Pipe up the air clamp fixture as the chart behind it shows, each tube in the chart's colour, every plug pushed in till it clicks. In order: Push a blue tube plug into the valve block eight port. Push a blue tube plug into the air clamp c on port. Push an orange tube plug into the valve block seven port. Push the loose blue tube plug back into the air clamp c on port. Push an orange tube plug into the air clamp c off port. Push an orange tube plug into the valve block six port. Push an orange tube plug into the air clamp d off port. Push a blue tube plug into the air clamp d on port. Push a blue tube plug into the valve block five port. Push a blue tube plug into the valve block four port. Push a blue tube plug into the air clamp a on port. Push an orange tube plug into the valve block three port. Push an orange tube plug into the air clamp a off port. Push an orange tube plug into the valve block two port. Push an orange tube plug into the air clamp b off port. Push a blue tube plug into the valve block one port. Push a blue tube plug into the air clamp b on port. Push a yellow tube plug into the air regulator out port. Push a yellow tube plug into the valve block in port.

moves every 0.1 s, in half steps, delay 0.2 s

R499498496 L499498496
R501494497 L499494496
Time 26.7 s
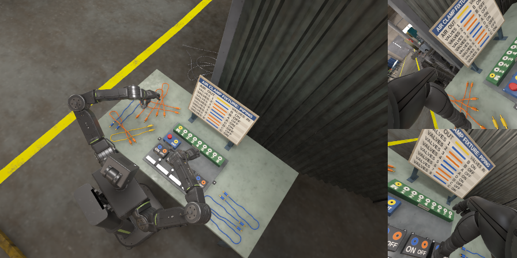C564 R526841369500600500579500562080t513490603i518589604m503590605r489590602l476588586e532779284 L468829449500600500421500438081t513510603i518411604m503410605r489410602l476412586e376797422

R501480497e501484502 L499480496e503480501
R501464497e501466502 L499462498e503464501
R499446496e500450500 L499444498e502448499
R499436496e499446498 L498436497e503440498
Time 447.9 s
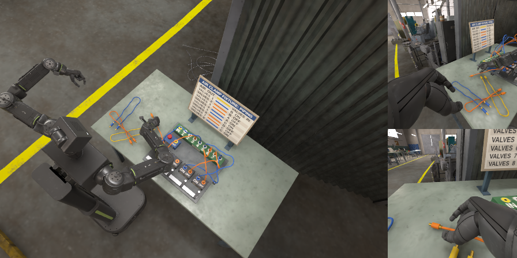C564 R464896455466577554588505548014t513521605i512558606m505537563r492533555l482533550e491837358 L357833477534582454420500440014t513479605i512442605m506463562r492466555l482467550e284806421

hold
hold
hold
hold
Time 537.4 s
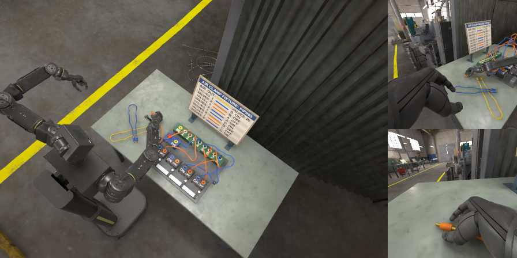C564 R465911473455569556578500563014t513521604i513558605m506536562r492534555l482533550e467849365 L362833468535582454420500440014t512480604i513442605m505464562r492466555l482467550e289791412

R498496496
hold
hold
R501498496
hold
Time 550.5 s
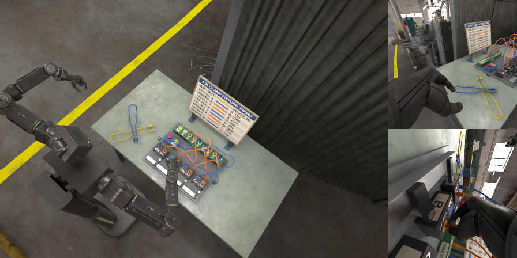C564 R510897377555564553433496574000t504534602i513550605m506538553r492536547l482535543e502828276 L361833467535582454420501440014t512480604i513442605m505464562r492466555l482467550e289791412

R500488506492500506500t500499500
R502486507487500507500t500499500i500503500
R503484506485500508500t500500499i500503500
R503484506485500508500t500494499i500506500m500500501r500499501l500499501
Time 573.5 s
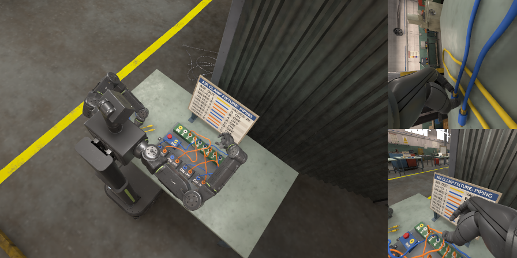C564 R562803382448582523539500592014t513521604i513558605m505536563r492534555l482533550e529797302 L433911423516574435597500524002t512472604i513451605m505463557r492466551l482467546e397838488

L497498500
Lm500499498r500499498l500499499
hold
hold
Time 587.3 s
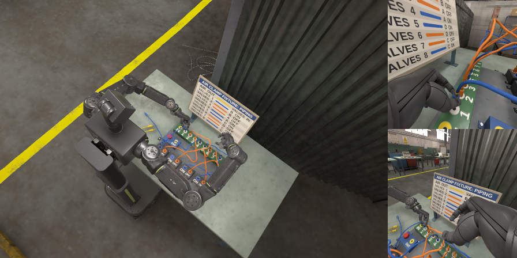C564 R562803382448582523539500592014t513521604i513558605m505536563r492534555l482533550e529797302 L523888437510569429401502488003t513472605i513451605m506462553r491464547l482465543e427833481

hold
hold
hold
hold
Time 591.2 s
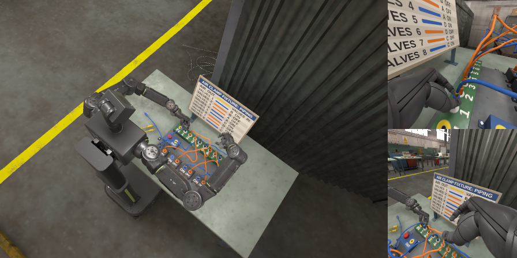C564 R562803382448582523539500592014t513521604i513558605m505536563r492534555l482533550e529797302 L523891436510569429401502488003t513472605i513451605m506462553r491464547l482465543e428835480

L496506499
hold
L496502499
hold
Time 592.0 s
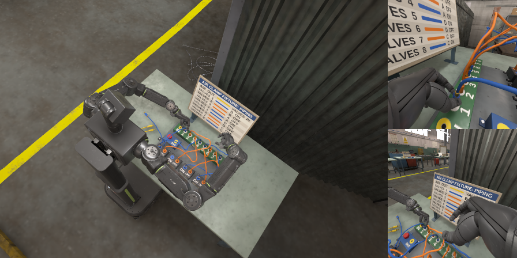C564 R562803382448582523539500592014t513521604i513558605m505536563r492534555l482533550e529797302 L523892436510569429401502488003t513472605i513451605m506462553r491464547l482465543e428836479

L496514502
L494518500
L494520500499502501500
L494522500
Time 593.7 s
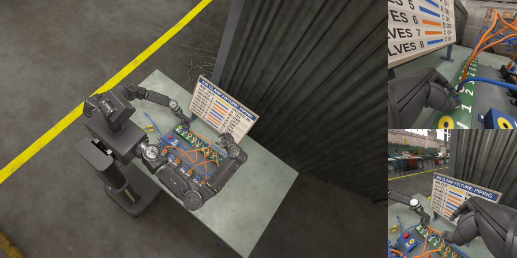C564 R563803382447582523539500592014t513521604i513558605m505536563r492534555l482533550e529797302 L524895436502566424400499496003t513472604i513451605m506462553r491464547l482465543e429842475

Lt502485495i503514495
Lt501500500i500501500
L497494503t500501500i499499500
L497490509t500501500i499499500
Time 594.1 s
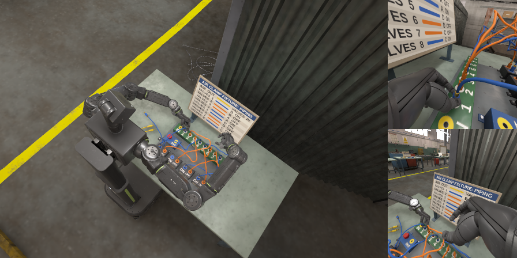C564 R563803382447582523539500592014t513521604i513558605m505536563r492534555l482533550e529797301 L523895436502566424400499496003t513472604i514451605m506462553r491464547l482465543e429842475

L496482518t500501499i500499499
L495472528t500502499i500498499
L494448544t500506500i500494500m500501503r500500502l500501503
L489414564r500501503e484446543
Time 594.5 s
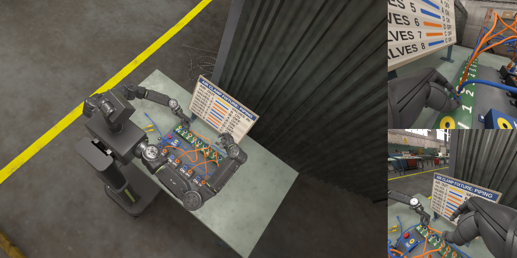C564 R562803382448582523539500592014t513521604i513558605m505536563r492534555l482533550e529797301 L523893438502565424400499496006t513474605i513449606m506462553r491464547l482465543e429841475

L465404580501496499500t500503500m500501506r500502506l501502505
L426418587504492498500t500501500i500498500m499500505l500501503
L387446583506486500500m499500505r500500503l500500502
L362468578506484500500m500501503r500500502l500500501e357456560
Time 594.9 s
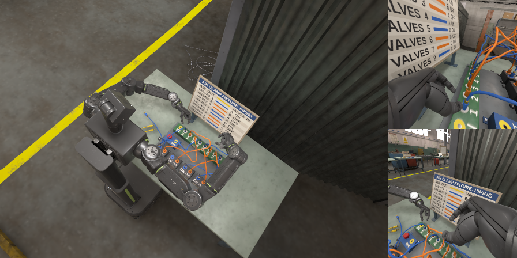C564 R562803382447582523539500592014t513521604i513558605m505536563r492534555l482533550e529797302 L523884445503566425400499496013t513479604i513443605m506463556r492465550l482466545e425834482

L350472573506482500500m500500502r500500502l500500501
L349464569507482501500l500500501
L352450566506482503500l500500501
L357436563506482503500
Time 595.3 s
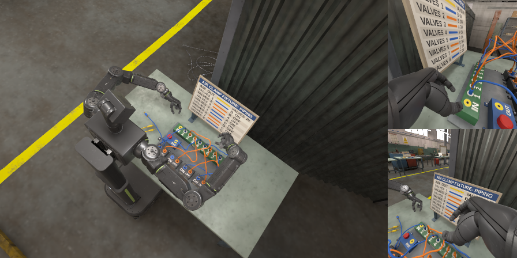C564 R562803382447582523539500592014t513521604i513558605m505536563r492534555l482533550e529797302 L503875461510569428401500486014t513480604i513442605m505464561r492466554l482467548e403826492

L361426561506482503500e350438489
L361422561506484503500l501500501e352438475
L363420560506484503500
L363418560506482503500
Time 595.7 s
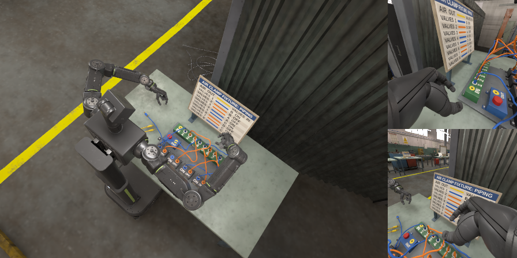C564 R562803382447582523539500592014t513521604i513558605m505536563r492534555l482533550e529797302 L480866472517572433403500475014t513480604i513442605m505463562r492466555l482467549e377817494

L364418561506482503500
L364418561506482503500
L364418561507482504500
L364418558507484504500
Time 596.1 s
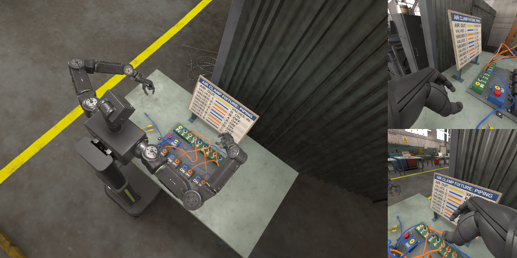C564 R562803382447582523539500592014t513521604i513558605m505536563r492534555l482533550e530797302 L458852483524575438406500465014t513480604i513442605m505463562r492466555l482467550e353808487

L364420561506482506500
L361424561504482504500
L359434564504482504500
L354450566506482506500e448496433
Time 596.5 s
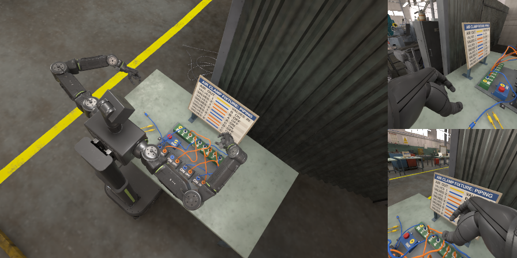C564 R562803382447582523539500592014t513521604i513558605m505536563r492534555l482533550e530797302 L436839493529578444411500455014t513480604i513442605m505463562r492466555l482467550e336804473

L360470563506482506500e459500442
L373494555506484506500e468504453
L394510545504488504500e478504462
L419516536503490503500
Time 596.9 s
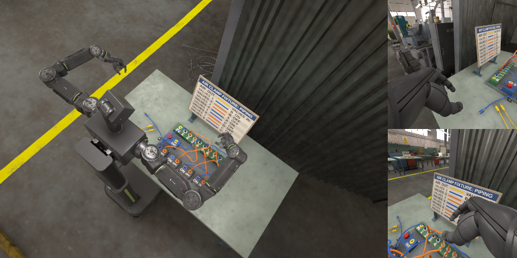C564 R562803382448582523539500592014t513521604i513558605m505536563r492534555l482533550e530798302 L413830504533580450416500445014t513480604i513442605m505463562r492466555l482467550e327802462

L444514524
L468508513
L485504505501498501500
hold
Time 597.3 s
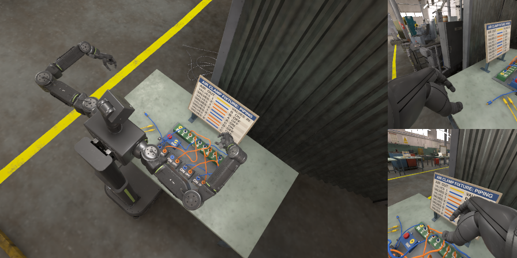C564 R562803382448582523539500592014t513521604i513558605m505536563r492534555l482533550e530798302 L398832511535581454420500440014t513480604i513442605m505463562r492466555l482467550e324803456

L499500499
hold
B499500500
B493501500
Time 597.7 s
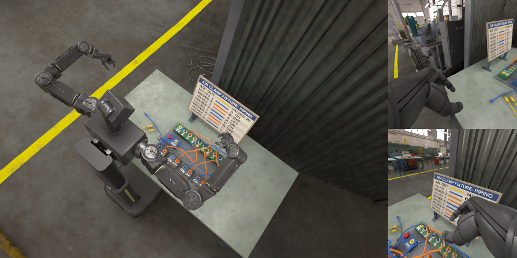C564 R562803382448582523539500592014t513521604i513558605m505536563r492534555l482533550e530798302 L397832512535582454421500439014t513480604i513442605m505463562r492466555l482467550e323803456

B481502500
B467504500
B455505500
B447506500
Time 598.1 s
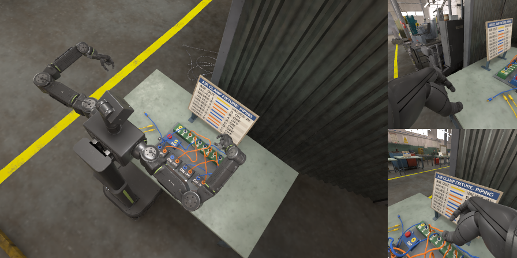C564 R560803380447582522539500592014t513521604i513558605m505536563r492534555l482533550e527798299 L394833509534582454421499439014t513480604i513442605m505463562r492466555l482467550e321803453

B441507500
B439507500
B441507500
B446507500
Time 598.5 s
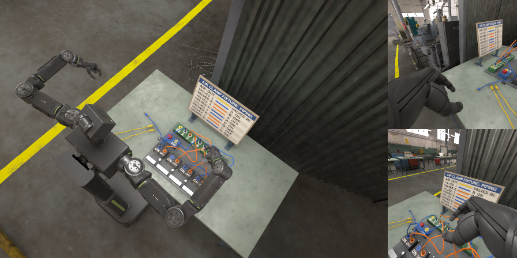C564 R541802360448582523539499592014t513521604i513558605m505536563r492534555l482533550e511797283 L376832490535582454421500439014t513480604i513442605m505463562r492466555l482467550e305803437

B454506500
B465504500
B479502500
B492501500
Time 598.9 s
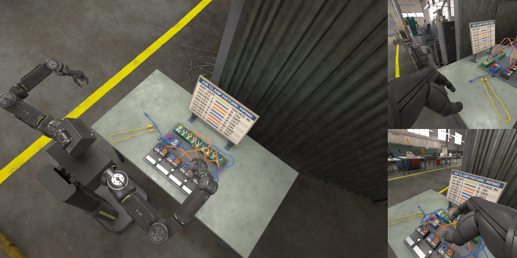C564 R525802345448582523539499592014t513521604i513558605m505536563r492534555l482533550e495798267 L360832474535582455421500439014t513480604i513442605m505463562r492466555l482467550e289803421

hold
hold
hold
hold
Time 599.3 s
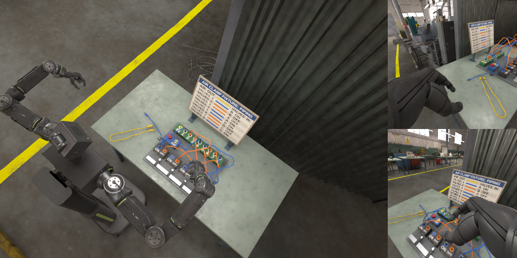C564 R523803343448582523539499592014t513521604i513558605m505536563r492534555l482533550e491798263 L358832472535582454421500439014t513480604i513442605m505463562r492466555l482467550e285803417

hold
hold
hold
R499502504
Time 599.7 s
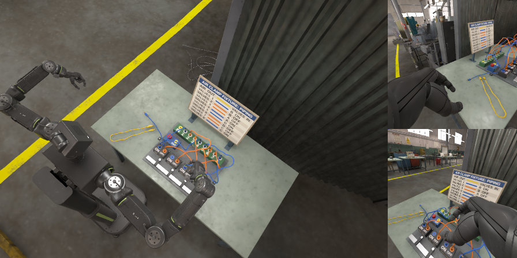C564 R523802343448582523539499592014t513521604i513558605m505536563r492534555l482533550e491798263 L358832472535582454421500439014t513480604i513442605m505463562r492466555l482467550e285803417

R479506516501498501500
R455510532506496503500
R422518556510494504500
R397526579513492507500
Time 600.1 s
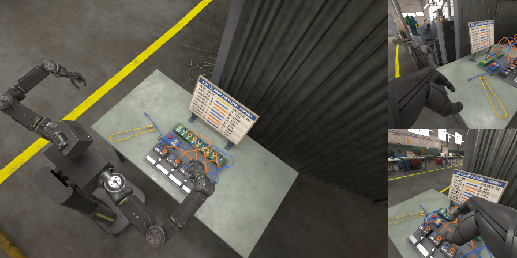C564 R522803345447582523539499592014t513521604i513558605m505536563r492534555l482533550e491798263 L359832473535582454421500439014t513480604i513442605m505463562r492466555l482467550e285803417

R379532595514490508500
R374534600516488510500
R372534602516488510500
R371534601516488510500
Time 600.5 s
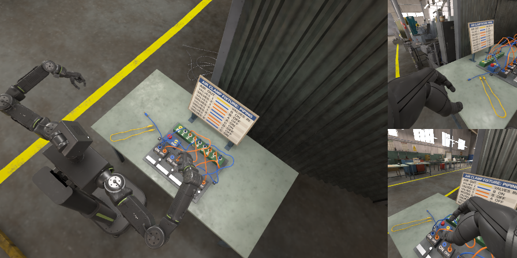C564 R506807358444579525534495594014t513521604i513558605m505536563r492534555l482533550e490797262 L358832472535582454421500439014t513480604i513442605m505463562r492466555l482467550e285803417

R371532601516488510500
R371534601516488510500
R376538603516488510500
R382546606516490510500
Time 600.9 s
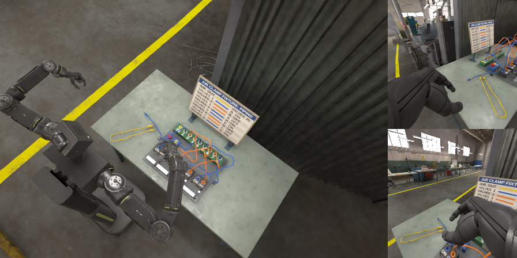C564 R485813375438574527528489595014t513521604i513558605m505536563r492534555l482533550e495799267 L358832473535582454421500439014t513480604i513442605m505463562r492466555l482467550e285803417

R396558611516496510500e561548616
R411570617516502507500
R432584618516510504500
R452596617514516500500
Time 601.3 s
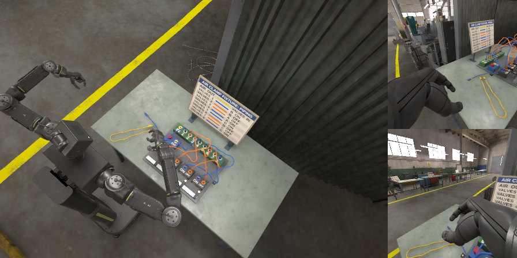C564 R467822393433569529524483595014t513521604i513558605m505536563r492534555l482533550e505805283 L358832473535582454421500439014t513480604i513442605m505463562r492466555l482467550e285803417

R467606615513520498500
R477610617513522498500
R483612616513526495500
R486614616513528495500
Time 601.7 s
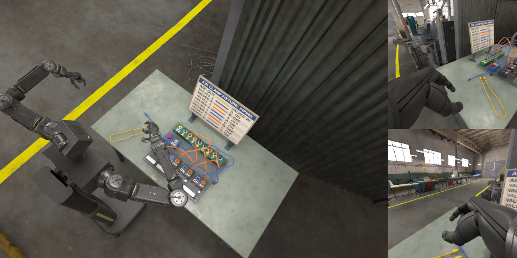C564 R459838413436566539531477592014t513521604i513558605m505536563r492534555l482533550e511817304 L358832473535582454421500439014t513480604i513442605m505463562r492466555l482467550e285803417

R487618615508528497500
R490622612504530498500
R492628603496532502500
R495634595490534504500
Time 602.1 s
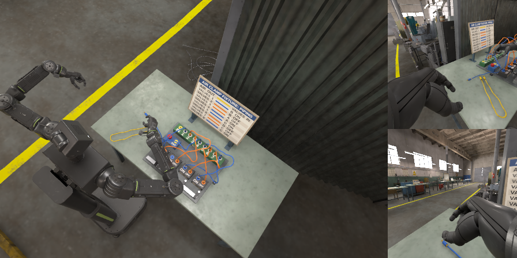C564 R457854431442565549541471586014t513521604i513558605m505536563r492534555l482533550e505838321 L358832473535582454421500439014t513480604i513442605m505463562r492466555l482467550e285803417

R500642583482538510500e404586572
R502646574473540516500
R506636561471538519500
R505620547474532519500
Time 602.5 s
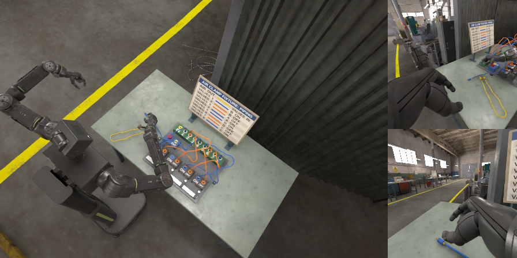C564 R457878450450566556559479578014t513521604i513558605m505536563r492534555l482533550e490855333 L358832473535582454421500439014t513480604i513442605m505463562r492466555l482467550e285803416

R505596535478526515500
R505572524483520512500
R503544514490514507500
hold
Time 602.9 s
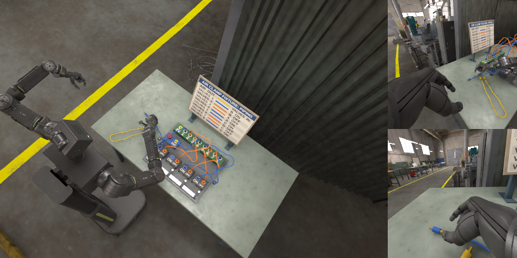C564 R458898458452569555572496569014t513521604i513558605m505536563r492534555l482533550e478862343 L358833473535582454421500439014t513480604i513442605m505463562r492466555l482467550e285803416

hold
hold
hold
hold
